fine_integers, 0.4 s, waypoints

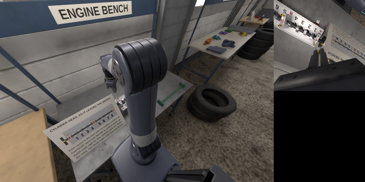R 433 -62 303, 1 1 -100, -73 69 0, 9. Base. Head -40 48. Camera 0 102 778, 51 -43 -74, -65 -76 0
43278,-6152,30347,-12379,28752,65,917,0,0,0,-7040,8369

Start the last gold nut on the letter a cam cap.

40915,-7420,22108,-11905,29035,-2,17,-2,20,0,-7013,8373
